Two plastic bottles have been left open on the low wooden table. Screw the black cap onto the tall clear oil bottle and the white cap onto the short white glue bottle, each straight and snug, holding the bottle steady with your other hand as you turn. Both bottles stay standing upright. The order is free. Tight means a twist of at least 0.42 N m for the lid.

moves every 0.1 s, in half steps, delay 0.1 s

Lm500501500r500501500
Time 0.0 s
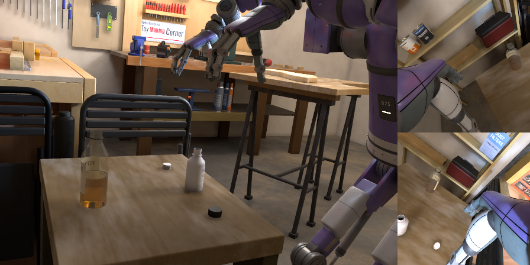C513 R501526541500600500410500456096t515488623i521606624m504606625r487607622e570424570 L522516433500600500590500544096t515512623i521394624m504394625r487393622e593486388

R506512504500502500500t500506501i500494501m500494500r500494500 L500508506504500502500t500494501i500506501m500506500r500506500
R518534513500506500500t500511501i500489501m500488500r500488500 L500522514512500506500t500489501i500511501m500512500r500512500
R529558523500512500500t500511501i500488501m500488500r500488500 L499540524520502511500t500492501i500507501m500511500r500511500
R537576529500516500500t500512500i500488500m500488500r500488500 L501554534528502513500t500494500i500505500m500505500r500505500
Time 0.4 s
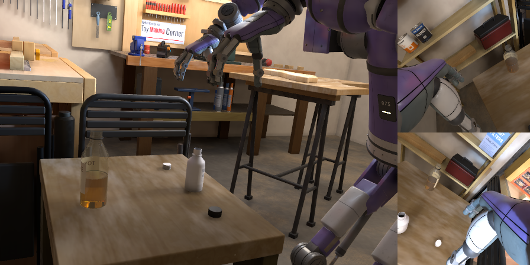C513 R503531543500600500409500459086t515496624i521597626m504598625r488598622e570426572 L522519435497600506590500544086t515504624i521403625m504402625r488402622e594488387

R543586533500518500500t500512500i500489500m500488500r500488500 L499562538531502515500t500496500r500502500
R545592536500518500500t500512500i500489500m500488500r500488500 L499564540533502515500t500486501i500508501m500503500
R543592535500518500500t500512500i500489500m500488500r500488500e488576562 L499562538533502515500t500498500i500501500m500501500
R543592533500518500500t500511500i500489500m500489500r500490500 L499564540533502515500t500502500m500501500
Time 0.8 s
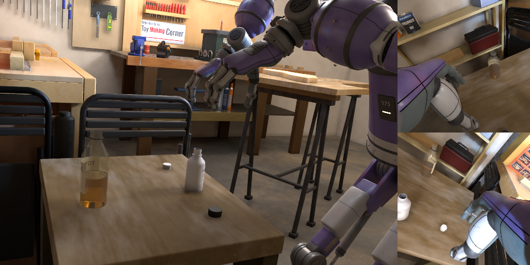C513 R512549550500600500404500471058t515510624i521583626m504583625r488583622e568438585 L521532444487595528591500542072t515495625i521409626m504407625r488406622e599501385

R537596531500518500500t500505500i500497500m500499500r500495500 L499566540533502515500e538564497
R529598527502516500500t501518497i500490498m500495499r500496500 L501566540534504515500e538564501
R502590514502512500500t500501500i500498500m500498500r500498500 L499564540533502515500e538566507
R468582495500508498500t500507499i500494499m500496499 L499568538535502515500e539570515
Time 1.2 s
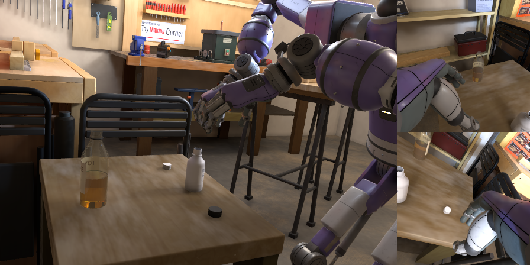C513 R519567556500600500402500482041t515520624i521575625m504577625r488576622e565457596 L521543452479585548591500541077t515499625i521407626m504407625r488406622e606515385

R435554478500500500500t499494501i500503501m500499500 L497566540533502515500e537568521
R415526463500492500500 L497568540533502515500e537570527
R413504457500488500500t500496501 L497560538532502513500
R427498463500490502500 L497548530526502511500
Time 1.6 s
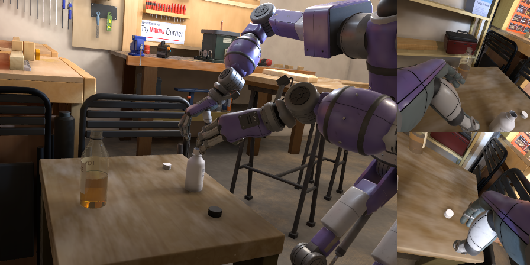C513 R505579551501600500402501482038t515521624i521574626m504574625r488574622e560476599 L520559462471566569592500539078t515499625i521407626m504407625r488406622e614529389

R435498470500492502500e543652517 L499544528524500509500
R437510474500492502500e540668497 L497546530524500511500
R433532462498488502500 L495554538528502513500
R443552466500490502500 L495564542532502513500
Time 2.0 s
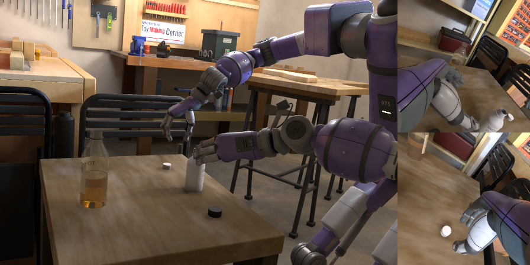C513 R491581545501600500403501476039t515520625i521574626m504574625r488574622e566504601 L519568469467550580593500538078t515499625i521407626m504407625r488406622e619540396

R471554479 L492564544534502513500
R494544494502498502500 L492562548534502513500
R502524502 L488560552536502513500
R498506502 L486550550532500511500
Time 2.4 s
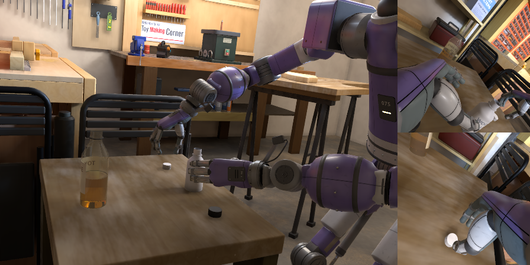C513 R486590541501600500404501473039t515520625i521574626m504574625r488574622e565521593 L518579478466529589593500536078t515499625i521406626m504407625r488406622e621551409

L487536542522500509500
L491522528512500506500
L494510512
hold
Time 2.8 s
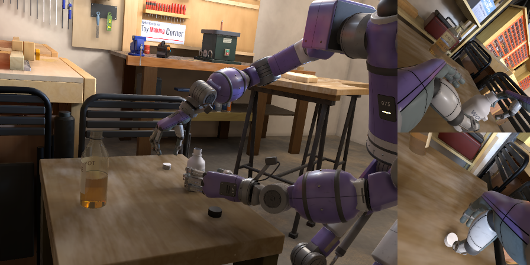C513 R486591541500600500404500473039t515520625i521574626m504574625r488574622e565521593 L515587487465511593594500535078t515499625i521406626m504407625r488406622e616555422

hold
hold
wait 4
R502518500 L496504512
R504536502 L493508526
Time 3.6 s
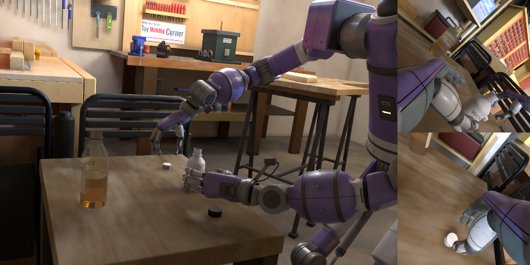C513 R486591541500600500404500473039t515520625i521574626m504574625r488574622e565521593 L515587487465511593594500535078t515499625i521406626m504407625r488406622e616555423

R504546500 L486508544
R502546500t500504500i500496500m500498501r500497500 L480506553t500498500i500502500m500503500r500503500
R500538500t500506500i500494500m500496501r500495500 L478506559t500496500i500504500m500505500r500505500
R500524500t500506500i500494500m500495500r500495500 L478506555i500504500m500505500r500505500
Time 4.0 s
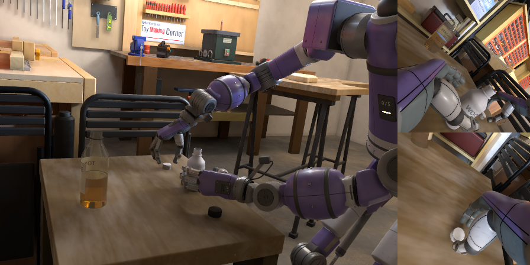C513 R486600541500600500404500473038t515521625i521573626m504573625r488574622e566526590 L512589495465511593594500535077t515499625i521407626m504407625r488406622e612556430

R500512500t500505500i500494500m500494500r500495500 L480504551t500496500i500504500m500505500r500505500
Rt500505500i500494500m500494500r500495500 L485504541t500496500i500504500m500505500r500505500
Rt500506500i500494500m500495500r500495500 L489504534i500504500m500505500r500505500
Rt500502500i500498500m500494500r500495500 L491504524t500496500i500504500m500505500r500505500
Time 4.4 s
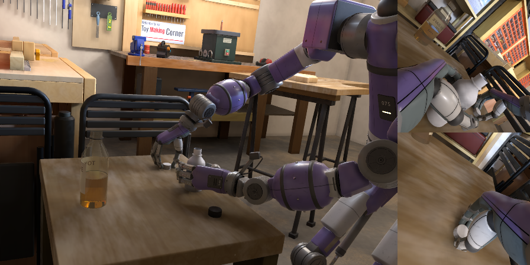C513 R486603541500600500404500473026t515526625i521566626m504567626r488567622e566528589 L508590506465511593594500535066t515494625i521412626m504414625r488413622e607555441

Rt500501499m500494499r500495500 L494502512t500496500i500504500m500505500r500505500
Rm500494500r500495500 Li500504500m500505500r500505500
Rt500508498i500495498m500499499r500494500 L500500500t500496500i500504500m500505500r500505500
R502500500t501516497i500491498m500499499 Lt500496500i500505500m500505500r500505500
